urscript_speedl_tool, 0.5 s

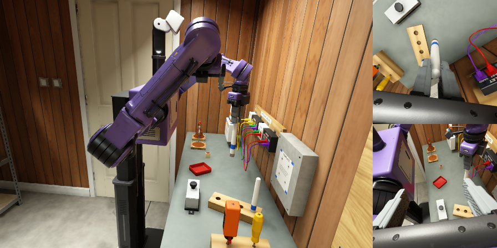R 58 63 671, 12 49 86, 99 0 -14, 94. L 231 249 874, 1 100 -1, 77 0 63, 17. Base. Camera 642, 1 30 95, 100 -5 0

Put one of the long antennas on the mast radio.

speedl(in_tool([0.000, 0.000, 0.000, 0.00, 0.00, 0.00]), a=5) # right
rq_move(0) # right
speedl(in_tool([0.163, 0.226, -0.009, -0.01, 0.00, -1.10]), a=5) # left
rq_move(255) # left
set_base([0.000, 0.000, 0.000])
